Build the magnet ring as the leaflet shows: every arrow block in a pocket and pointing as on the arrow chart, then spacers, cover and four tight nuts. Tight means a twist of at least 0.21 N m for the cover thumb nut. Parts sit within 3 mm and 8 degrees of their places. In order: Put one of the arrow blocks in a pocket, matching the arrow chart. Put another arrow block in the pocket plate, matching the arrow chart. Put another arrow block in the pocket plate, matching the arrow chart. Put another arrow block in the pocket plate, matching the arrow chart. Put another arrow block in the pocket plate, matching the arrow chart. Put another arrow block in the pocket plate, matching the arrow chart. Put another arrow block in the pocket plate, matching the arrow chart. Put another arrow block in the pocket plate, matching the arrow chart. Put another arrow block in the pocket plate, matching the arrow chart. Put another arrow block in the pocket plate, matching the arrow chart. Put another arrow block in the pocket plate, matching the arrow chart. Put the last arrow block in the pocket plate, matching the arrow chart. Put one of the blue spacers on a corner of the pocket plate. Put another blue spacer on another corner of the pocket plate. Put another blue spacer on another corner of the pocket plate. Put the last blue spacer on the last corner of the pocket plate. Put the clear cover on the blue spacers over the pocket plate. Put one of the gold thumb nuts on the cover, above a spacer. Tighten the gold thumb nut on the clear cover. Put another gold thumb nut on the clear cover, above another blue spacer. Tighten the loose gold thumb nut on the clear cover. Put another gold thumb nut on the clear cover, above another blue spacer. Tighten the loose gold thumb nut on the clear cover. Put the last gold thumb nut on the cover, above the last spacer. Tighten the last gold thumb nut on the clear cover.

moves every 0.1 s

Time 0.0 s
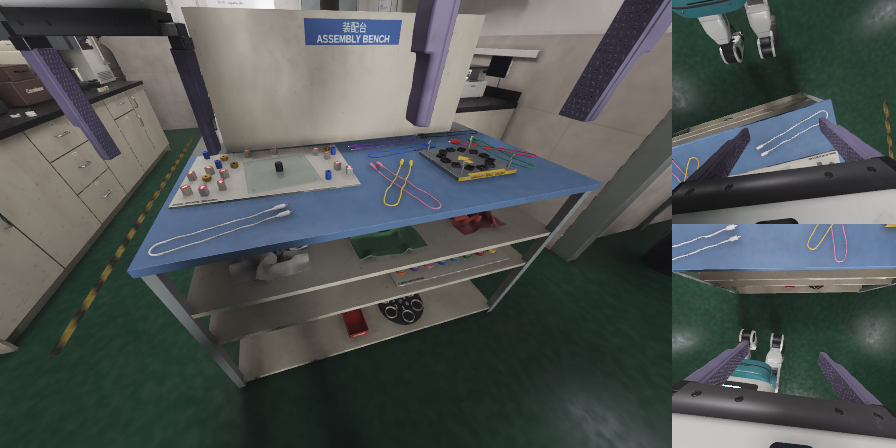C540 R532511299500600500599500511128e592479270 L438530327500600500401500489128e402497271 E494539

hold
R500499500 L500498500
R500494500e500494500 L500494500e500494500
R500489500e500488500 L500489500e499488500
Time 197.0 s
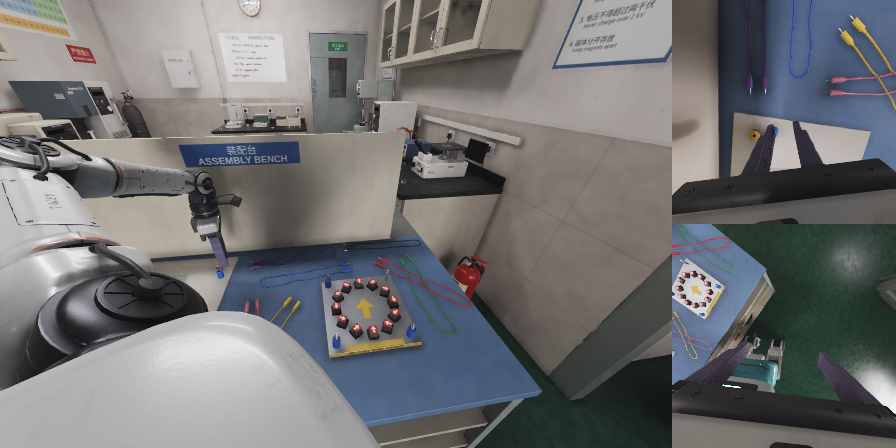C532 R577514234500600500559500419128e581482167 L406621388501600499538499407034e399524319 E554532

L467520513501508501500e505514511
L482524508500505501500e506514511
L493520503
L498512500
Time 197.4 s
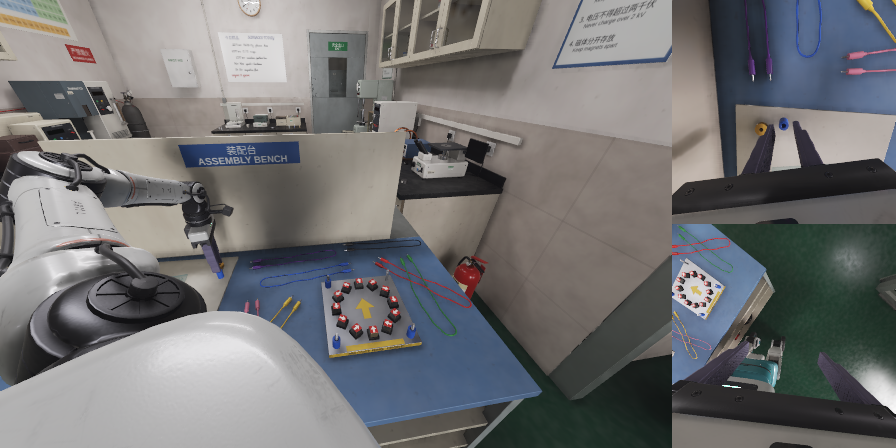C532 R577514234500600500559500419128e581482167 L399630390501600499532499405034e401530323 E554532

L500505500
L500501500
hold
hold
L500507500
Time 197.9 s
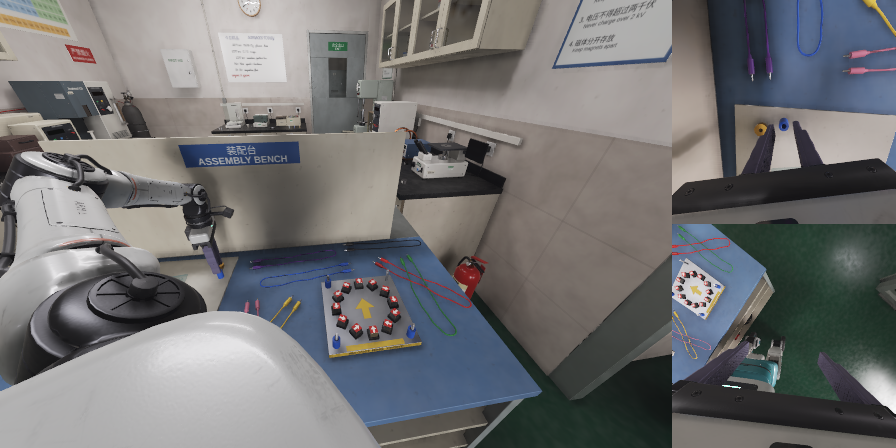C532 R577514234500600500559500419128e581482167 L399631390500600499532499405034e401530323 E554532

L500515500
L501517501
L501514501
L500508500
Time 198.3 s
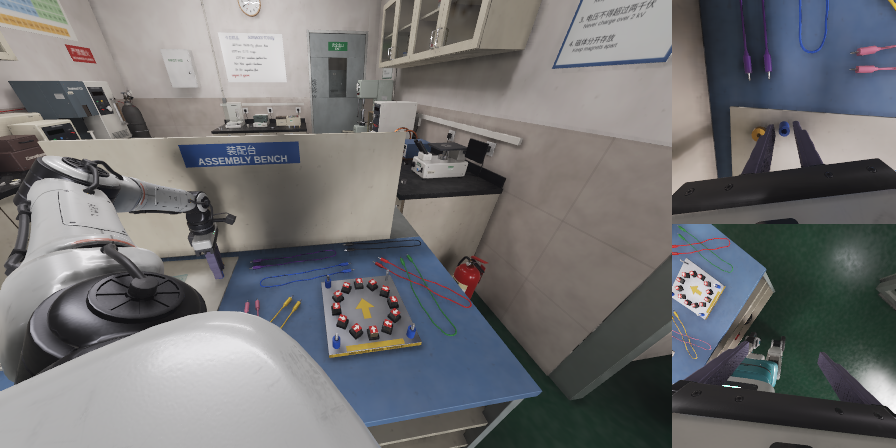C532 R577514234500600500559500419128e581482167 L399636390500600499532499405034e403532325 E554532

hold
hold
L500500500500501500467
hold
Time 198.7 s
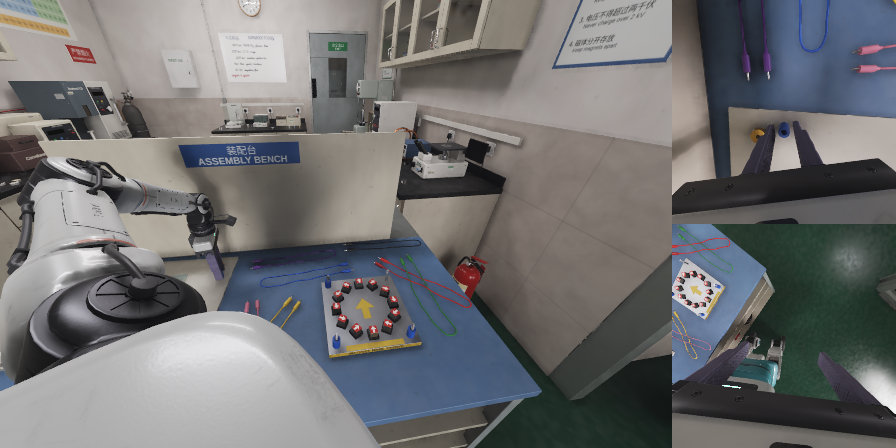C532 R577514234500600500559500419128e581482167 L399638390500600499532499405034e403533326 E554532

hold
hold
hold
hold
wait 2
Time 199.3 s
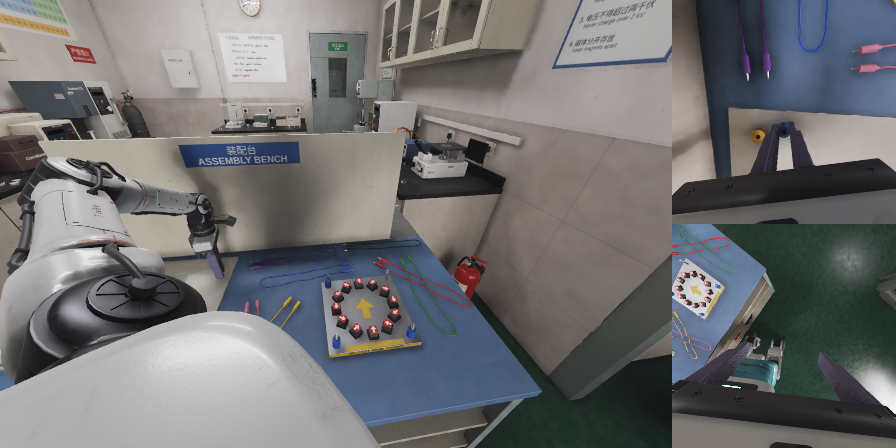C532 R577514234500600500559500419128e581482167 L399638390500600499532499405019e403533326 E554532

L500492500
L500482500
L504468499500501500500
L512459499500503500500
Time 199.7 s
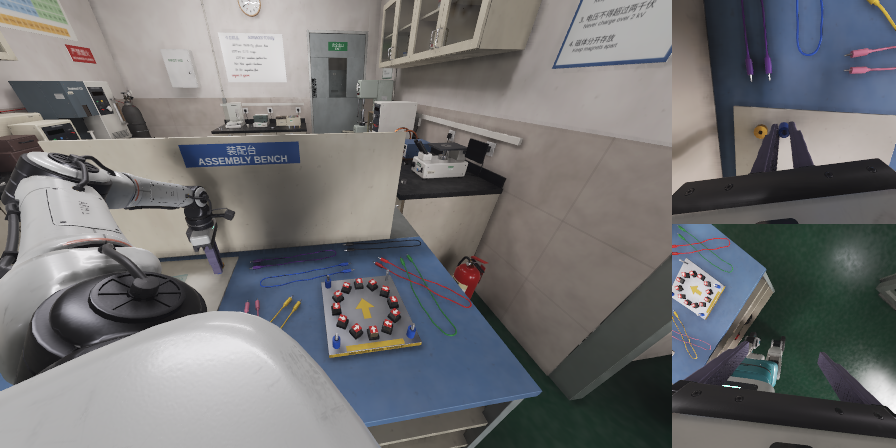C532 R577514234500600500559500419128e581482167 L400630390500600500531500405019e401529323 E554532

L527462498500508500500
L542473498500514500500
L554487498499517500500e503500503
L560496498499519500500e506507509
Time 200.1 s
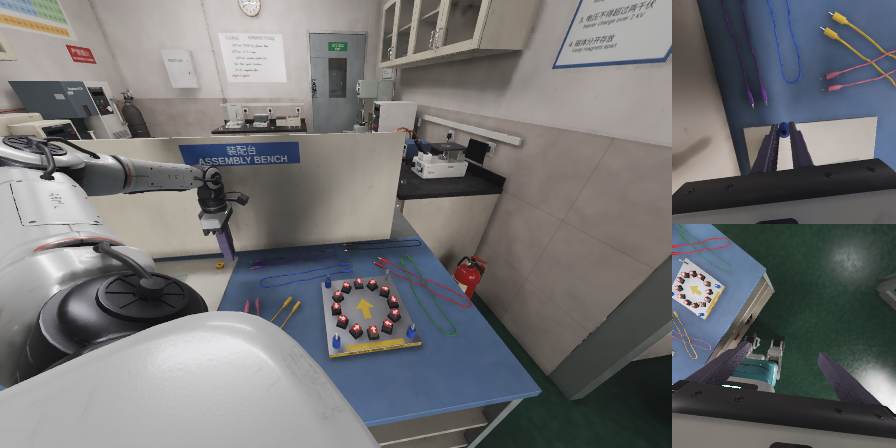C532 R577514234500600500559500419128e581482167 L417617390500600500513500401019e400525321 E554532

L562500498500519500500e509509513
L562501498500519499500e512511516
L561501497499520499500e515516519
L561500497499520500500
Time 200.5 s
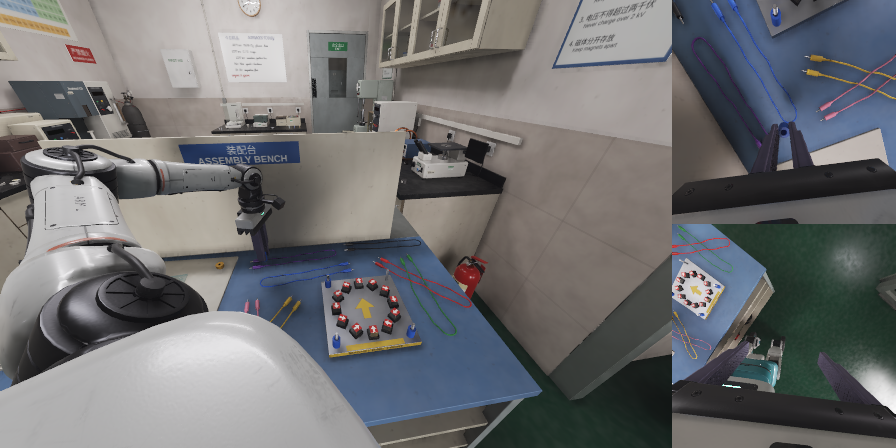C532 R577514234500600500559500419128e581481167 L444617389500600499483499402019e405530328 E554532

L562500498500519500500
L561501498500519500500
L561501498500520500500
L561500498500520499500
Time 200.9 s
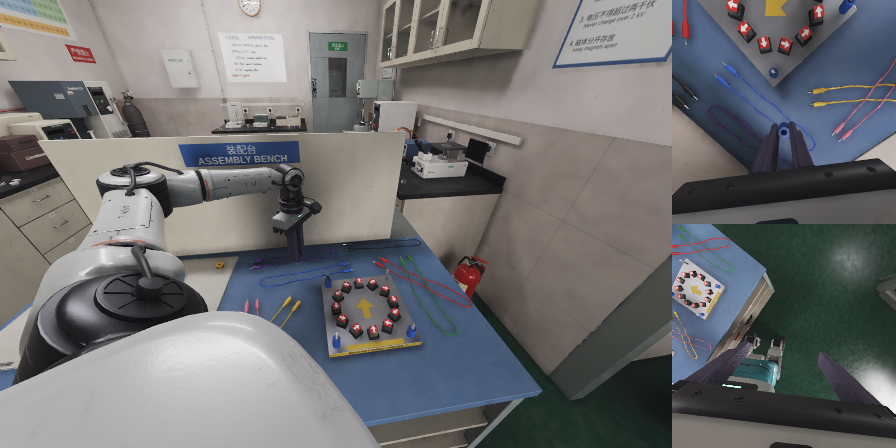C532 R577514234500600500559500419128e581481167 L471617388499600499454499411019e417541338 E554532

L561500498500519499500
L561500498500519500500
L561501497500519500500e547519516
L562501497501519500500e550514513
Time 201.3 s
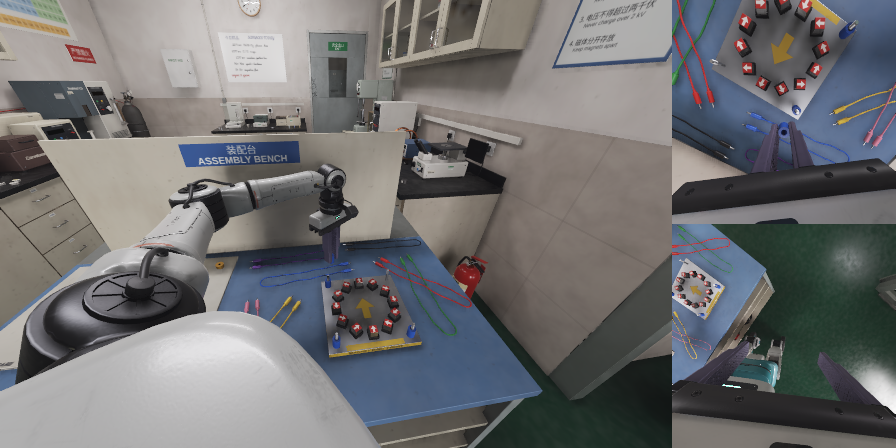C532 R577514234500600500559500419128e581481167 L498617386499600499430498429019e436551346 E554532

L561500498501519500500e553511510
L561500498501519500500
L560500498501519499500
L556501498501518499500
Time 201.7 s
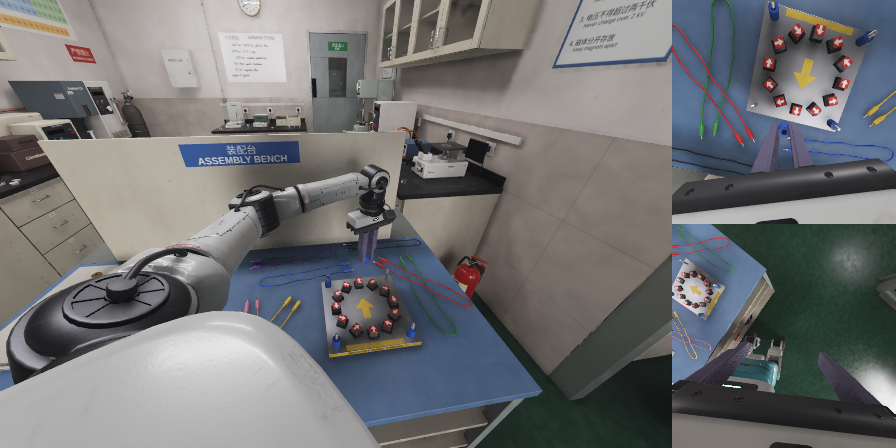C532 R577514234500600500559500419128e581481167 L525617385499600499412499452019e461555349 E554532

L545502498501515500500
L533504499501511500500
L518509500500506499500
L507512501
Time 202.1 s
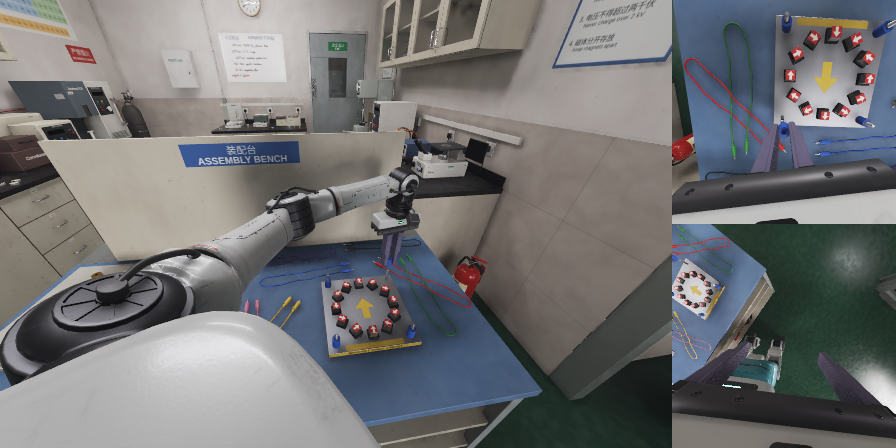C532 R577514234500600500559500419128e581481167 L540619385498600500405498468019e477555347 E554532

hold
L500502500
hold
hold
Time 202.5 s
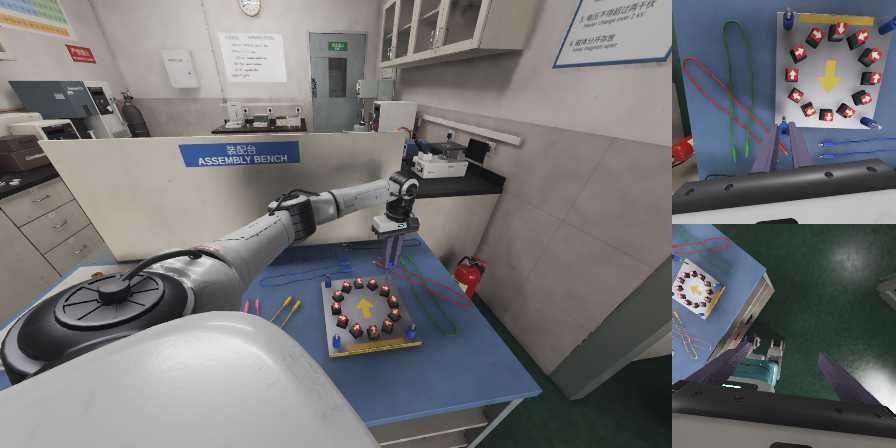C532 R577514234500600500559500419128e581481167 L541621385499600500405499468019e477556347 E554532

L499504500
L499507499500501500500
L500509499
L500510500
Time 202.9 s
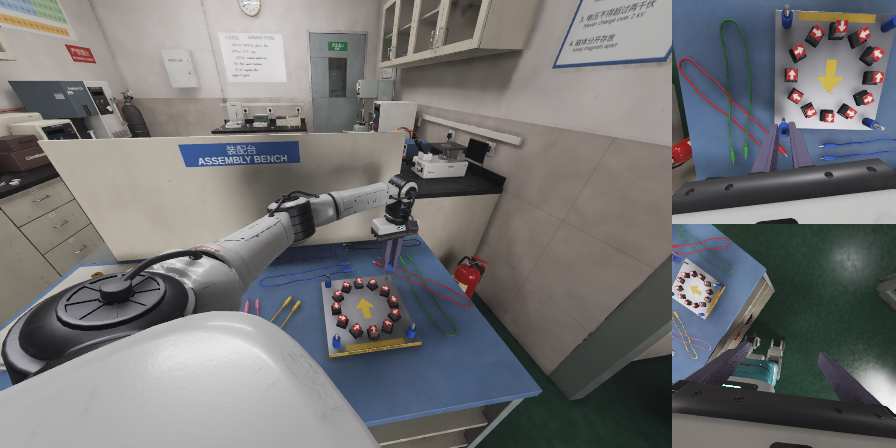C532 R577514234500600500559500419128e581481167 L541624385499600500405499469019e477557347 E554532

L500514500
L500517500
L500517500
L499517500
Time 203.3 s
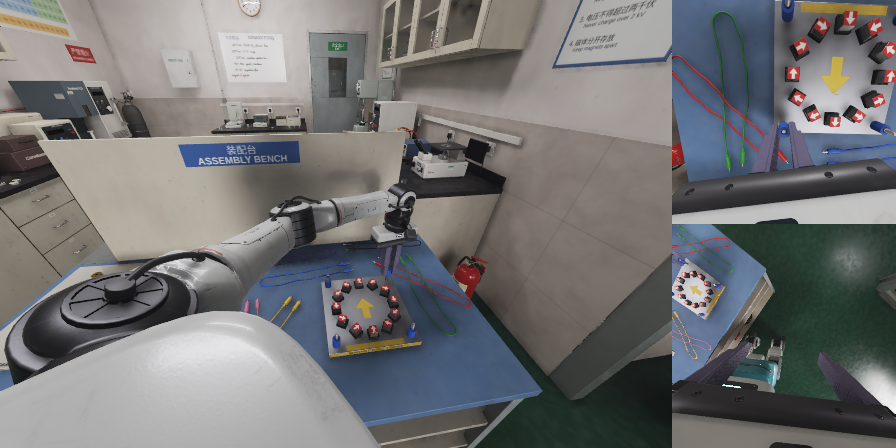C532 R577514234500600500559500419128e581481167 L541631385499600500405499469019e477560346 E554532

L500515501
L500511501
L500506500
hold
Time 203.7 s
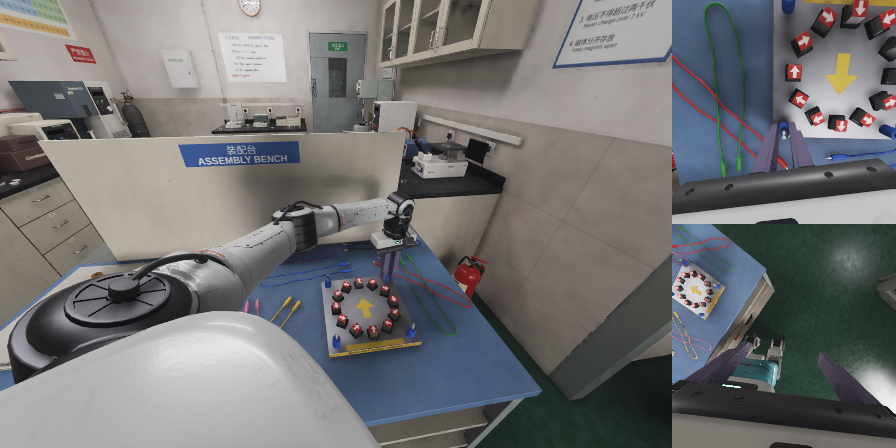C532 R577514234500600500559500419128e581481167 L541635385499600500405499469019e478561345 E554532

hold
L499500500500500500514
L499500500500500500511
hold
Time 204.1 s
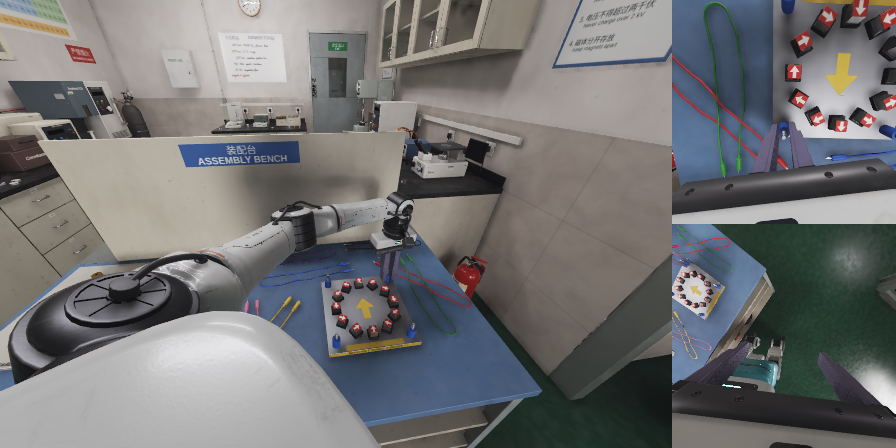C532 R577514234500600500559500419128e581481167 L541635385499600500405499469024e477562345 E554532

hold
L501499500
L501493500
L500484500500500500518
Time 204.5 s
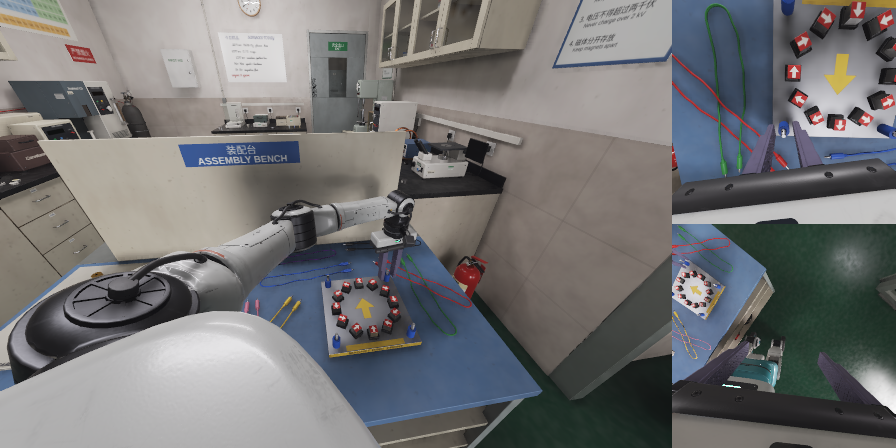C532 R577514234500600500559500419128e581481167 L541634385499600500405499469033e478561346 E554532

L494471499500498500500
L485464498500495500500
L468471496500489500500
L453484493499484500500
